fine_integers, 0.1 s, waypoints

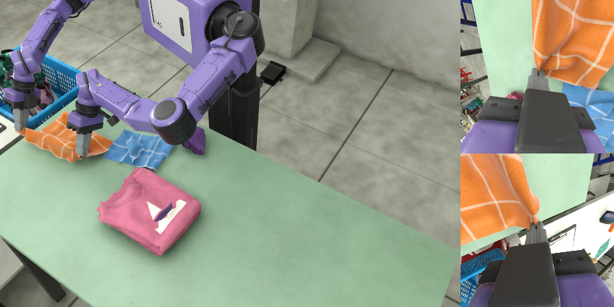R 587 -221 875, 48 13 -87, 84 23 50, 2. L 494 -4 870, 48 13 -87, -84 -23 -50, 2. Base. Camera 720 919 1835, -43 -48 -76, -74 67 0
58734,-22068,87507,16779,21955,5891,220,49423,-408,87020,-21428,16380,-4372,200,0,0,0

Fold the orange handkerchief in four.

58750,-22097,87534,16773,21944,5893,0,49436,-391,87040,-21424,16367,-4377,0,26,0,-7
